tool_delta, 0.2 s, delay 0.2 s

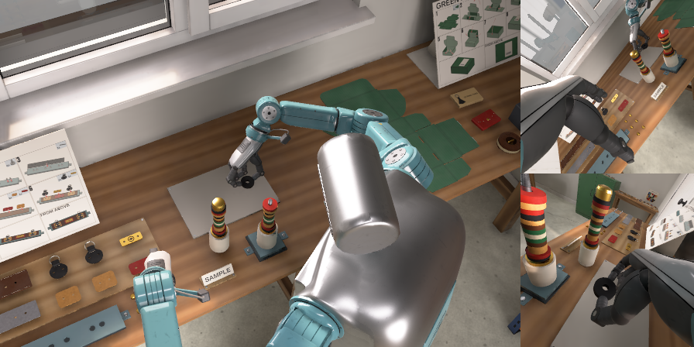R 24 1449 1014, 17 94 -31, -88 0 -48, 20, tips 17 22 107, 17 70 108, 7 44 66. L -150 1204 574, 0 100 0, 22 0 -97, 96, tips 15 12 123, 21 -106 124, 4 -106 125. Base. Camera 1558, 3 81 59, 100 -4 0

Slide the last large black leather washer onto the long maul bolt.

R587508453500501498485t501505498i501493498m500501498 L500500500 B500500500
